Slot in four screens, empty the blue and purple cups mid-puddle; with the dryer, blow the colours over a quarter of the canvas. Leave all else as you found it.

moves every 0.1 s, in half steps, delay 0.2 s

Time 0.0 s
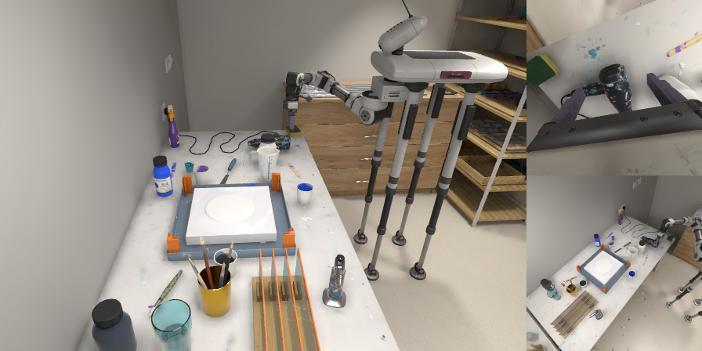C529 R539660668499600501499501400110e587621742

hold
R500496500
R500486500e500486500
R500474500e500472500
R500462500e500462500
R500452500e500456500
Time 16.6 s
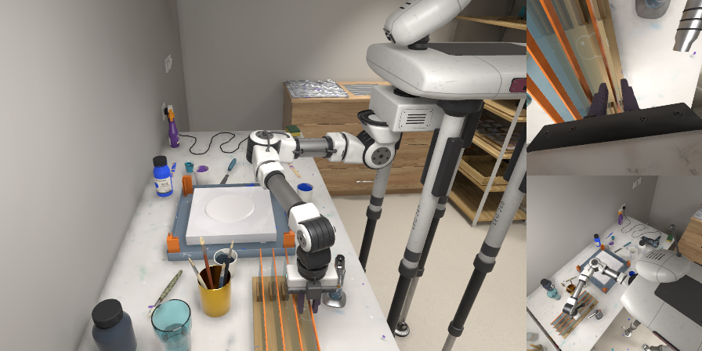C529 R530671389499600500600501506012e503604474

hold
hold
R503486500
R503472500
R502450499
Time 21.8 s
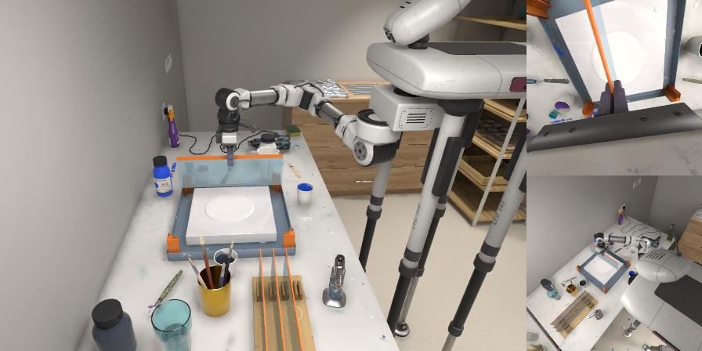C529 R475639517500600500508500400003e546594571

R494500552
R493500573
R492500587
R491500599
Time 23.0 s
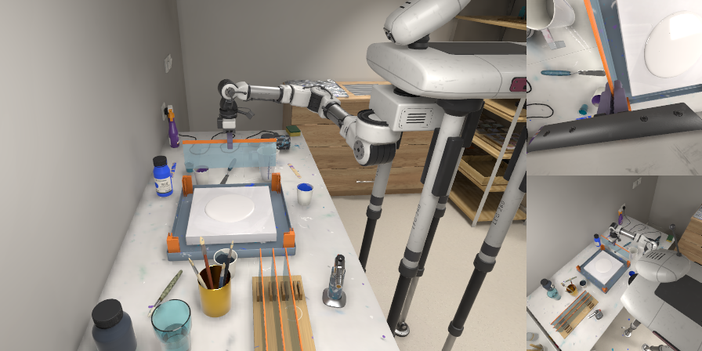C529 R471645561500600501508501400003e558600578

R499520498
R500516500
R500514500
R500512500
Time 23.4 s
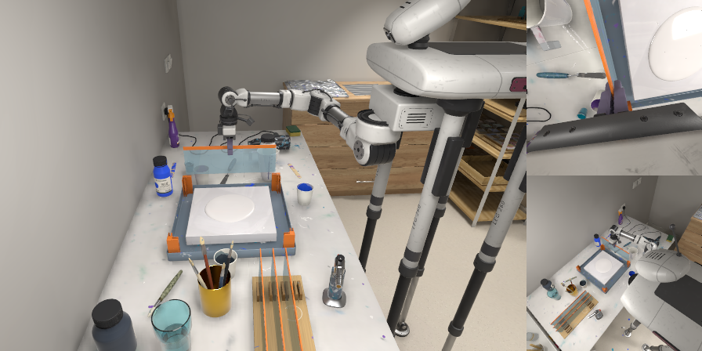C529 R471651561500600501508501400003e559603578

R502512499
hold
hold
R497502500
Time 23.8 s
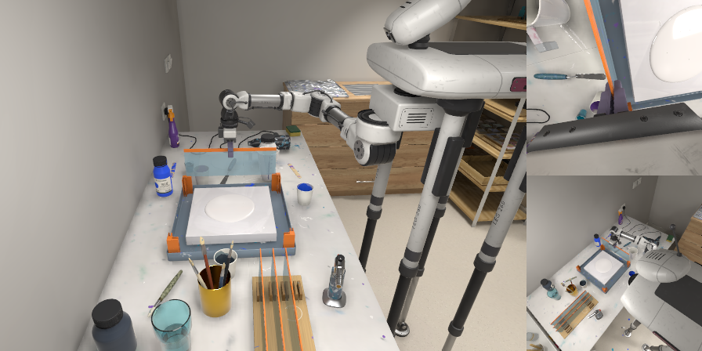C529 R471653561499600501508501400003e559604579

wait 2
R500504500
R502506499
R502510499
R500510500
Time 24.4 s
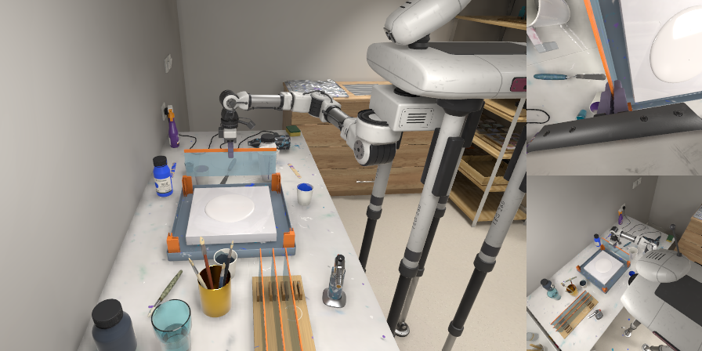C529 R471654561499600501508501400003e560605579

R500504500
hold
hold
R500508500
R500520500
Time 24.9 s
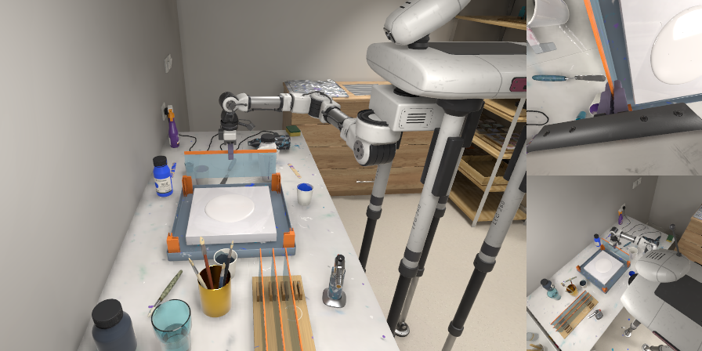C529 R471655561500600501508501400003e559605579

R500536500
R500546500
R500552500
R502552499
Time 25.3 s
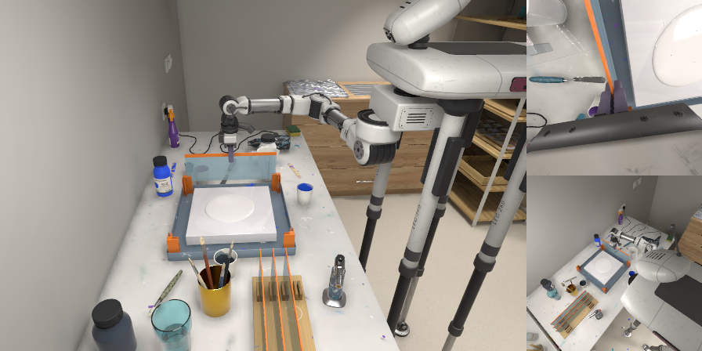C529 R471661561500600501508501400003e559609579

R500540500
R500526500
R500516500
R500512500
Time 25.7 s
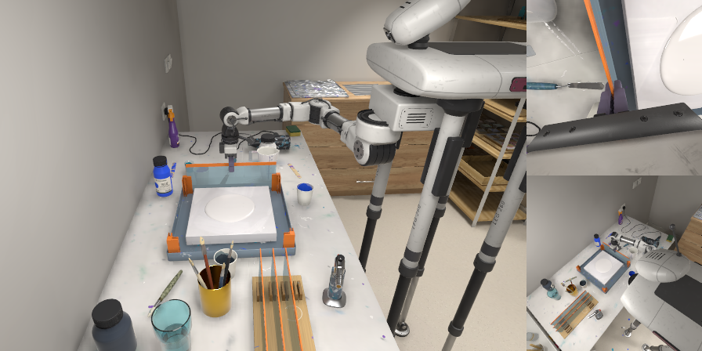C529 R471671561500600501508501400003e560613579

hold
hold
R500500500500500500521
hold
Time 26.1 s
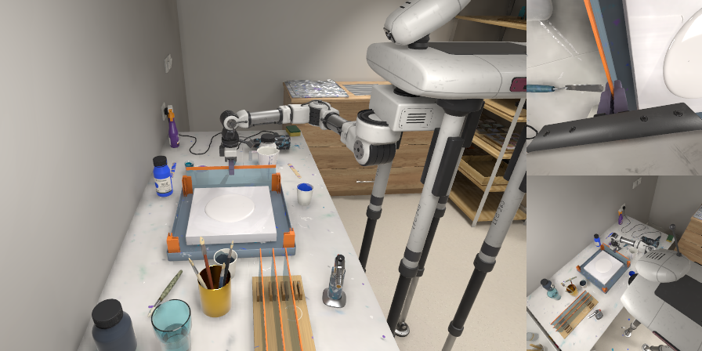C529 R471673561500600501508501400003e559614579

hold
hold
hold
hold
hold
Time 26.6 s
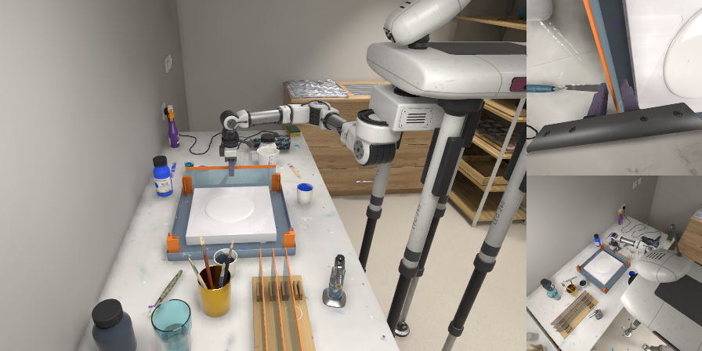C529 R471673561500600501508501400024e559614579

hold
R500490500
R500474500
R502446499
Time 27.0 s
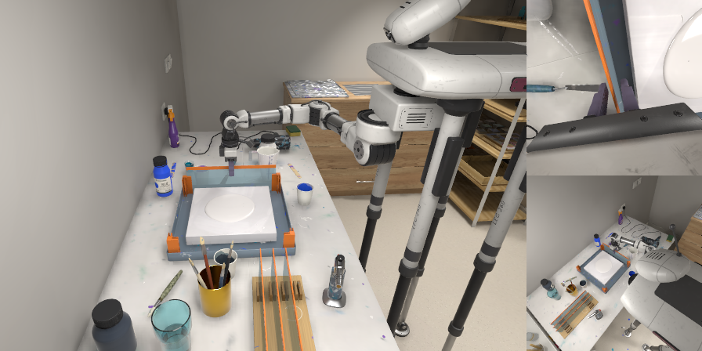C529 R471672561500600501508501400024e559613579

R501426494500502500500
R501424470500510500500
R502436439498518501500
R501460413500524500500
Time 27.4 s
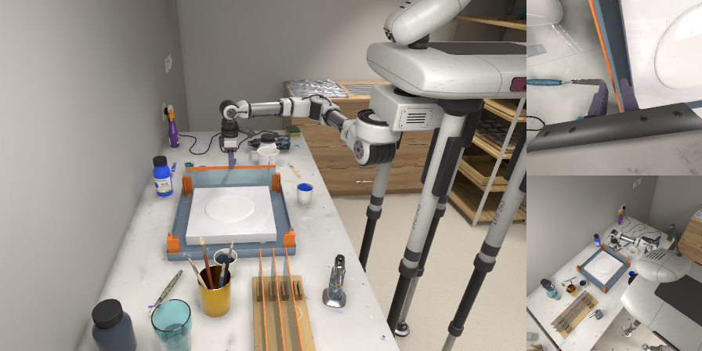C529 R471658558500600501505501400024e559606579

R501482401500528500500
R504492395499532498500
R506494394499532498500
R509492394500532500500
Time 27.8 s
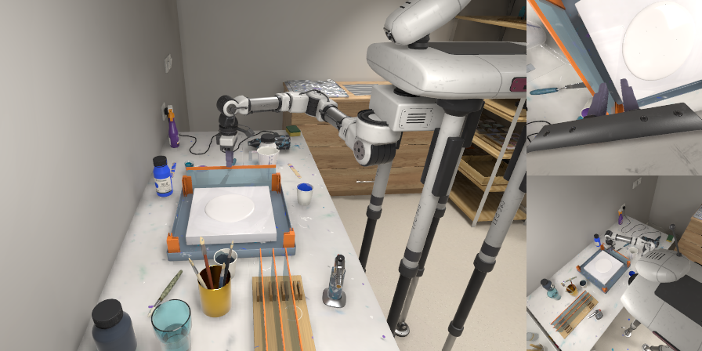C529 R472653538500600501484501401024e553602576

R513492396498532501500
R517492398498532501500
R520492398499532498500
R524492397499532498500
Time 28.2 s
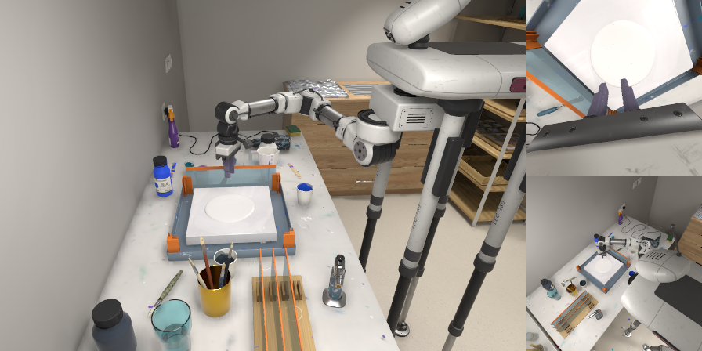C529 R474651515499600501461501408024e545599571

R527492397500532500500e458488468
R531492399500532500500e457488463
R532492401499532498500e454484457
R535492401497532500500e457482458
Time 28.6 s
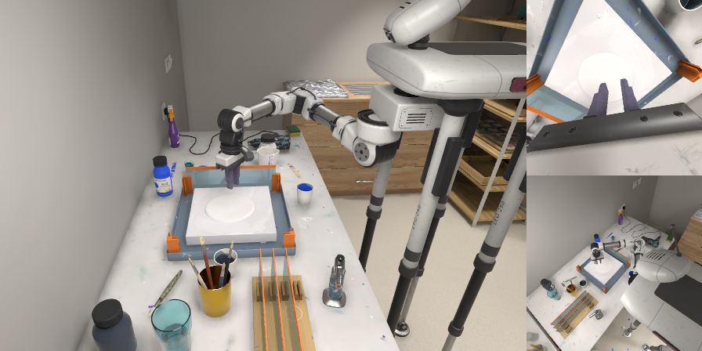C529 R479649493499600501441501420024e535596563

R539492403498534501500e457482455
R543492405500534500500
R544492406500534500500
R547492406499534498500
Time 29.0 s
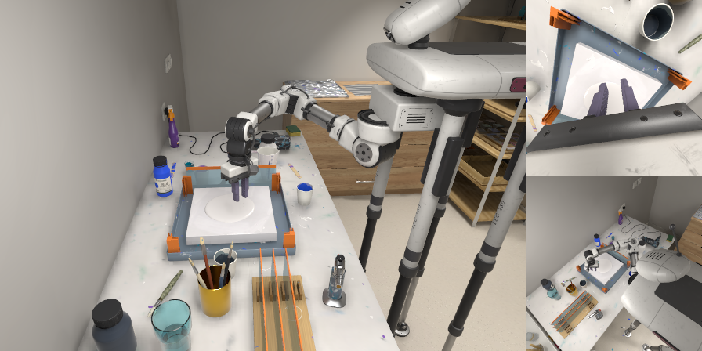C529 R488647471499600501423500436024e525591553

R551492408499534498500
R554492411500534500500
R558492413500536500500
R559492415498536501500
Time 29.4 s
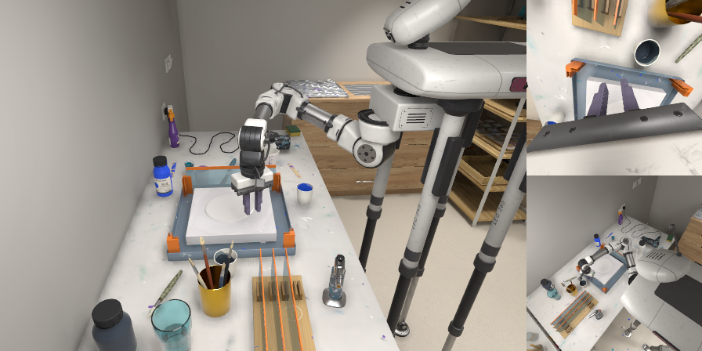C529 R498646451499600501409500458024e517586539

R562492418497536500500e472490425
R560492425499534498500e469510427
R552492434500530500500e475504432
R536494452500522500500
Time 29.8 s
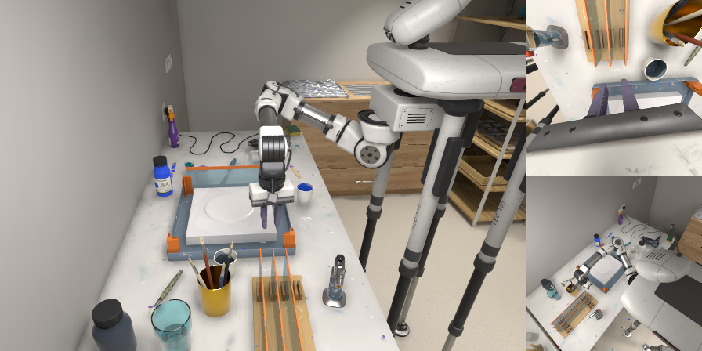C529 R511644433499600500401499483024e510583523

R523496471499512498500
R510498487499506498500
hold
hold
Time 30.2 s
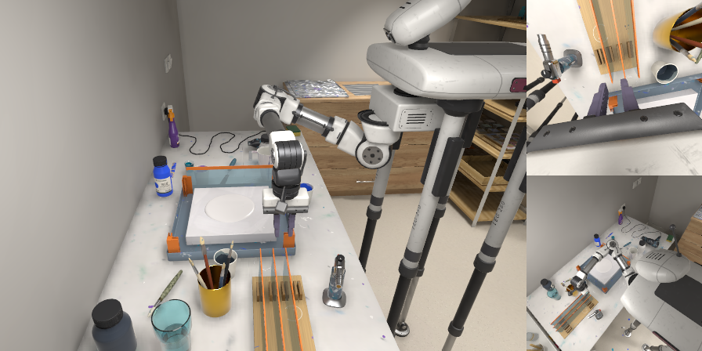C529 R517643426499600500400499494024e508582516

hold
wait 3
R503502487
R504504471
R507508445
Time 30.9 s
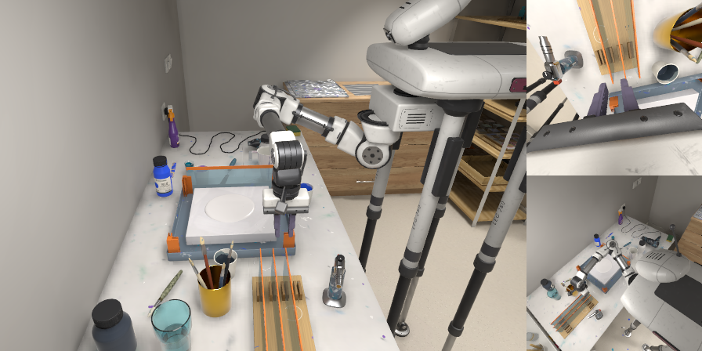C529 R517643425499600500400499494024e508582515

R510510421
R513510403
R514512395
R514522395
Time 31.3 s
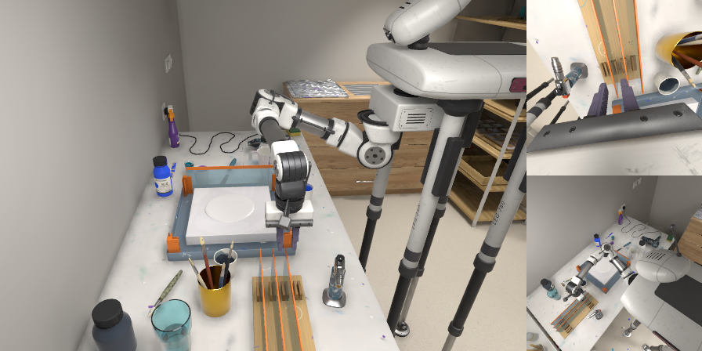C529 R519645409500600500400500495024e506582498

R513534403
R509560436498500501500
R504584468
R501586492
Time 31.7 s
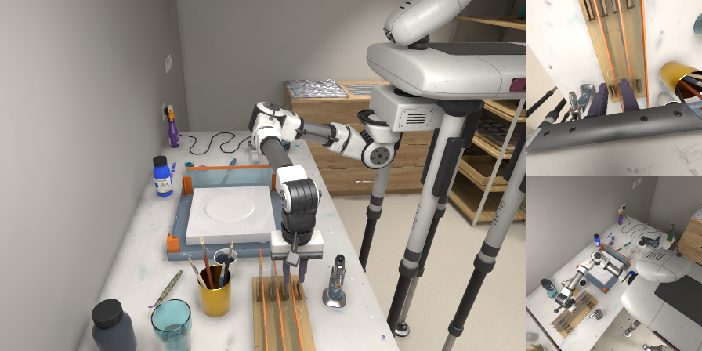C529 R522653390499600501400499494024e506587478

R500574500
R500554500
R500536500
R500518500
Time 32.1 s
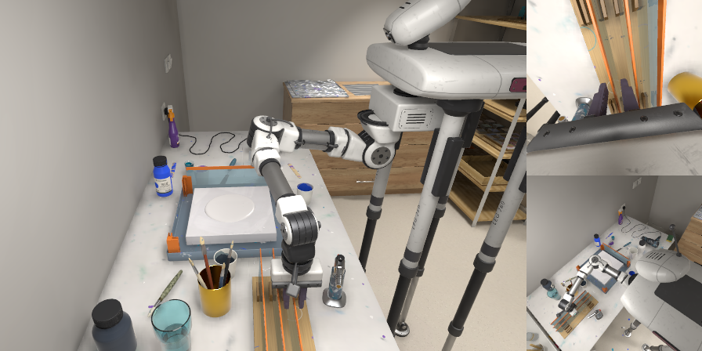C529 R522669388499600500400499494024e504595475

hold
hold
hold
R500500500500500500476
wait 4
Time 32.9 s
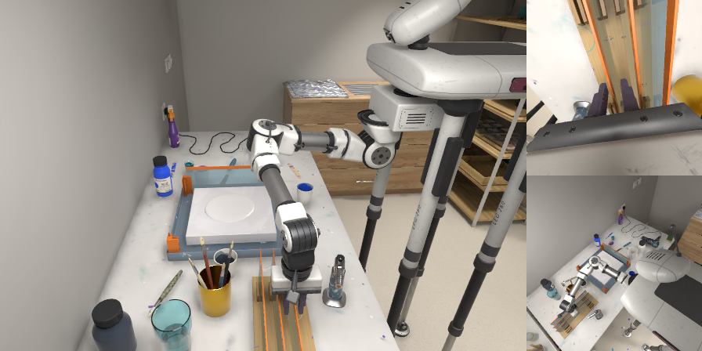C529 R522671388499600500400499494024e504596475

hold
hold
hold
hold
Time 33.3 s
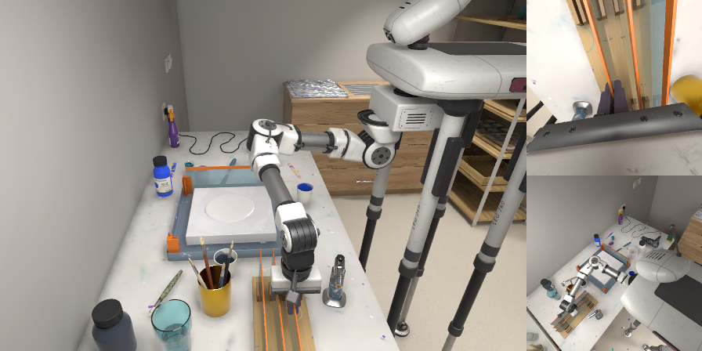C529 R521671388498600500400498494003e504596475

hold
R503486500
R503470500
R501448502
R501430502
R500412500
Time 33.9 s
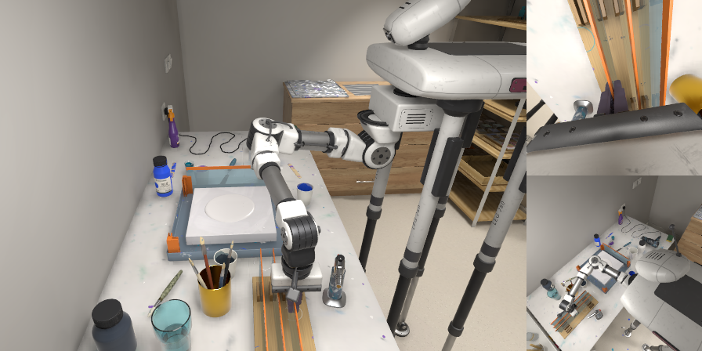C529 R522667388499600500400499494003e505593476

R497398500
R497392503
R496396511e510462515
R486418540e495494538
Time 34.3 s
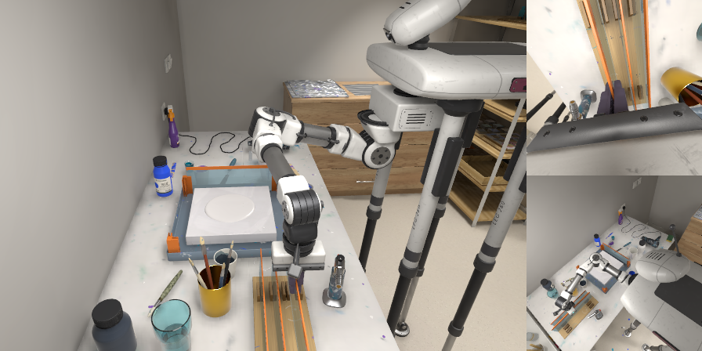C529 R522647389499600500400499494003e507583478

R473444571e489504569
R466474593e490506591
R465494602e495506600
R463504603
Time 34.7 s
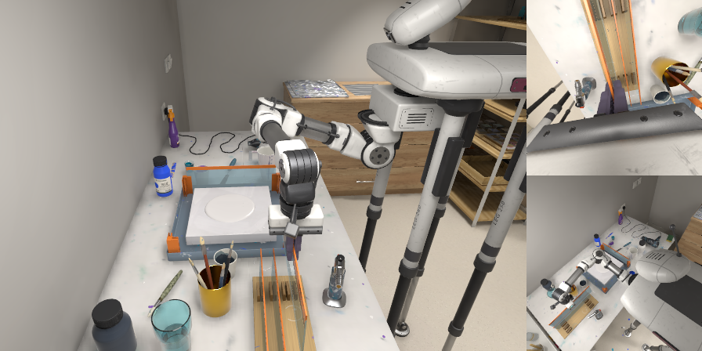C529 R518632399499600500400499495003e506582492

R463506603502498499500
R463504603
R463502603
R463502603e533498600
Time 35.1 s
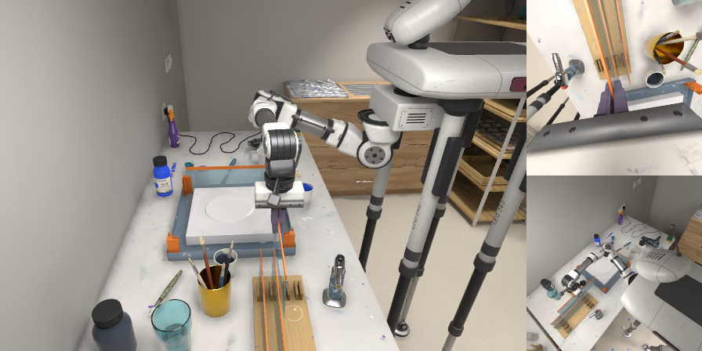C529 R510632422499600500400499494003e507584515

R463502603e539498597
R465500602
R465500602500498500500
R463500603
